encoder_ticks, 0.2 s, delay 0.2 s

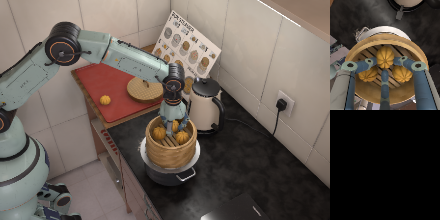R joints 29 36 77 7 61 43, 511 -274 195, 2 3 -100, 26 -96 -3, 34, tips 0 -28 146, 24 15 146, -16 9 143. Torso joints 281. Base. Camera 38 -1018 1159, 36 61 -70, 86 -51 0
2377,2452,2920,2123,2747,2536,34,0,-28,146,24,15,146,-16,9,143,281,0,0,2048

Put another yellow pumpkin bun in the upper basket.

2377,2452,2921,2124,2744,2535,19,0,-21,143,18,5,143,-16,9,143,281,0,0,2048
